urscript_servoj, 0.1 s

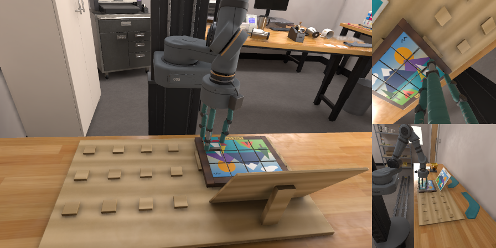R joints -56 72 20 136 -6 28 -23, 397 62 55, 0 0 -100, 0 -100 0, 59. Torso joints 736. Base. Camera 931 -130 483, -81 16 -56, 14 99 8
servoj([-0.9773, 1.2506, 0.3565, 2.3723, -0.1110, 0.4809, -0.4008])
rq_move(138)
set_torso([0.736])
set_base([0.000, 0.000, 0.0000])

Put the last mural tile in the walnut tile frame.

servoj([-0.9772, 1.2481, 0.3621, 2.3691, -0.1108, 0.4788, -0.3988])
rq_move(159)
